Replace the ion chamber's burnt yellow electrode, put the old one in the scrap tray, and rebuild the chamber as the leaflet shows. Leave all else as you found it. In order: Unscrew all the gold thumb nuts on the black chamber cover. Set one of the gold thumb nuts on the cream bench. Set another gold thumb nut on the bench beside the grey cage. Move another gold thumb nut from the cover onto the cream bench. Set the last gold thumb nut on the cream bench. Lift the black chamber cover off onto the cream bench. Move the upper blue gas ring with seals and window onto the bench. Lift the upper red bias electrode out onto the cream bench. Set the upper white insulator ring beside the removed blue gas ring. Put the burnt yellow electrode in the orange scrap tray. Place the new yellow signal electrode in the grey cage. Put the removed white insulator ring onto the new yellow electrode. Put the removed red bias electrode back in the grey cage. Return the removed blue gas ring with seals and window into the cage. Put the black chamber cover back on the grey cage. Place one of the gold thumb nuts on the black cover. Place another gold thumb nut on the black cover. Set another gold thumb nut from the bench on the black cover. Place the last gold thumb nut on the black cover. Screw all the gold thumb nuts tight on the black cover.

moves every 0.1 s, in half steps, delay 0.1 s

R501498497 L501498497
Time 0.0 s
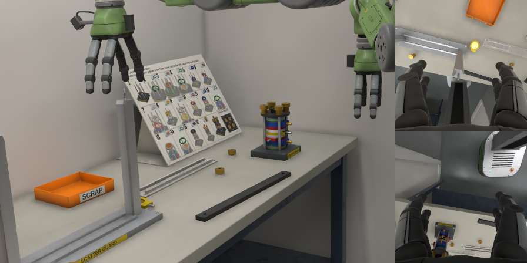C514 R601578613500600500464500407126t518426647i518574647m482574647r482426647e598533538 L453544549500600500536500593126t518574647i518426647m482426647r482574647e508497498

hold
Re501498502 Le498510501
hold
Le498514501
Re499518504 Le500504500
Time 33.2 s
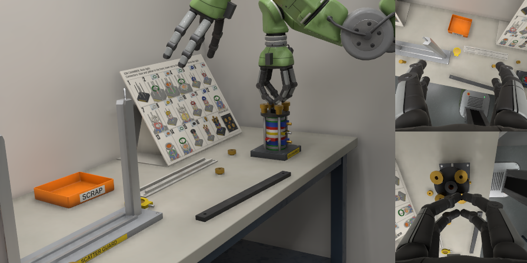C514 R548577652500600501583500444005t519490646i518511646m482509646r482489646e619533625 L492532561457588519540500591126t518574647i518426647m482426647r482574647e578525536

hold
hold
hold
hold
R506490519t500497500i500503500m500503500r500498500
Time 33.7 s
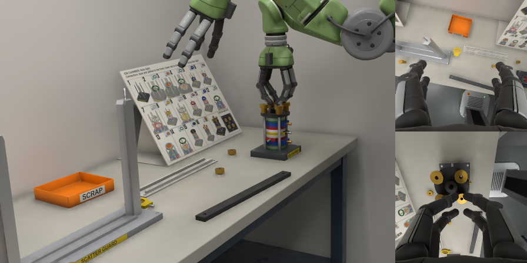C514 R548577652500600501583500444008t519488646i518512647m482512647r482488647e619533625 L492532562457588519540500591126t518574647i518426647m482426647r482574647e578525536

R512482542t500491500i500508500m500508500r500492500
R514474561500502500500t500486500i500513500m500514500r500487500
R515474566t500483500i500517500m500517500r500483500
R511506547t500483500i500519500m500519500r500482500
R506542517500502500500t500487500i500515500m500514500r500485500
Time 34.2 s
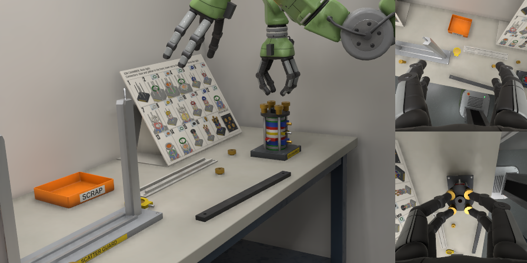C514 R551574666500600500583500444044t519469647i518529647m482529647r482471647e617530630 L492532562457588519540500591126t518574647i518426647m482426647r482574647e578525536

R503546501r500491500
R503532495
R502516480m500502500
R501504464
R498500448
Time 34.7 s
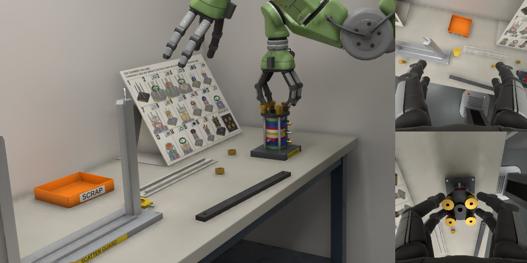C514 R551581663500600501582500443064t519458647i518538647m482537647r482462647e619534628 L492532562457588519540500591126t518574647i518426647m482426647r482574647e578525536

R490500436
R472500446t498511500
R459500465t498517500r500509500
R474498504t499512499r500513499
R496496539t500501500r500505500
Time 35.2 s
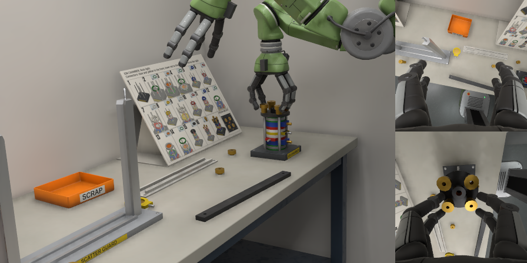C514 R544582656501600501582500443057t519465647i518538647m482538647r482462647e615533627 L492532561457588519540500592126t518574647i518426647m482426647r482574647e578525536

R512498561t500497500r500501500
R519500570
R533500555m500488499r500499500
R542500524i500488500m500484499
R527502481m500494500
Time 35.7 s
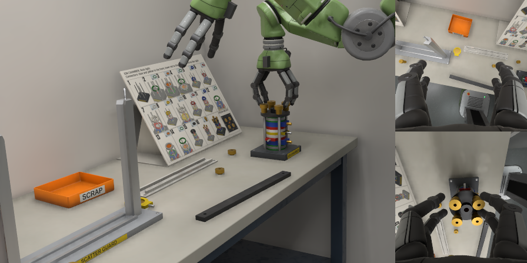C514 R551582668500600500582500443062t518462647i518540647m482538646r482463647e617533630 L492532562457588519541500591126t518574647i518426647m482426647r482574647e578525536

R505498452i500498500m500499500
R495498434
R488498430m500502500
R469500445t498510500
R457500466t498517500r500510500
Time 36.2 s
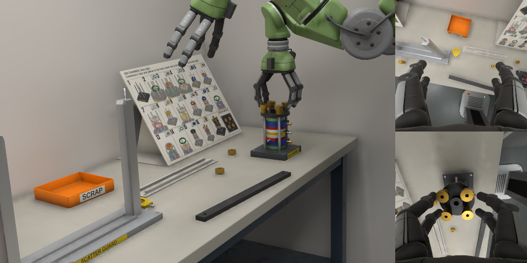C514 R548582657500600501581500442066t519456647i518538647m482538646r482453647e618534626 L492532563457588519540500591126t518574647i518426647m482426647r482574647e578525536

R476498510t499510499r500512499
R497496541t500501500r500504500
R510500562t500498500r500501500
R516500568r500498500
R532500553m500487500
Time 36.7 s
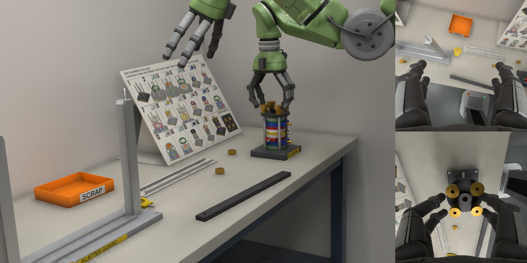C514 R547581664501600499582499442071t518463647i518549647m482550646r482463647e614532631 L492532560457588520540499592126t518574647i518426647m482426647r482574647e578525536

R541500522i500488500m500484500r500499500
R527502481i500492499m500494500
R506498454i500498500
R496498436m500501500
R488498430
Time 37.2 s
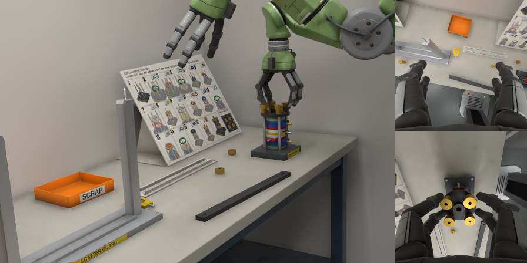C514 R551581661500600502582501442069t520453647i518538647m482536647r482461647e620534627 L492532562457588519541500591126t518574647i518426647m482426647r482574647e578525536

R470500447t498511500m500502500
R460502469496496499500t498517500r500508500
R475498513t499508499m500501500r500510500
R497498541t500501500r500503500
R509500560t500498500
